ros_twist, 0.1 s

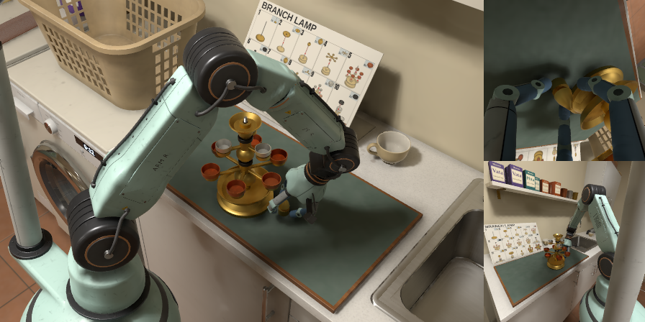R 385 -110 43, -12 43 -90, -23 87 44, 42, tips 0 -29 147, 25 14 147, -25 14 147. Base. Camera -315 -627 1014, 53 49 -69, 68 -73 0

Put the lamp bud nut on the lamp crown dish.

twist: {linear: {x: 0.000, y: 0.000, z: 0.000}, angular: {x: 0.00, y: 0.00, z: 0.00}}
gripper: {position: 0.040}
thumb: {thumb_x: 0.000, thumb_y: 0.034, thumb_z: -0.002}
index: {index_x: -0.030, index_y: -0.015, index_z: 0.000}
middle: {middle_x: 0.031, middle_y: -0.019, middle_z: -0.002}
cmd_vel: {linear: {x: 0.000, y: 0.000}, angular: {z: 0.00}}
